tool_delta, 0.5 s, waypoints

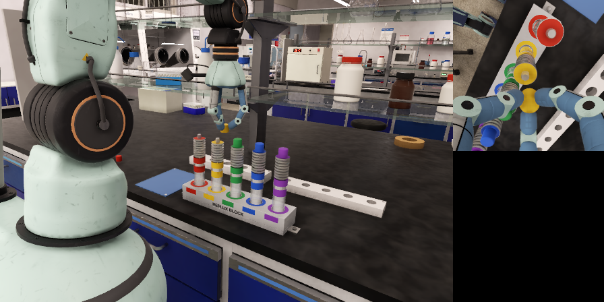R -1 169 729, 1 100 1, 57 -1 82, 14, tips 0 -14 145, 14 8 145, -13 8 145. Base. Camera 1205, 1 31 95, 100 -2 0

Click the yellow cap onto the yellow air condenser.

R511489504501499501486t500513493i482490489m516491491 B499500500
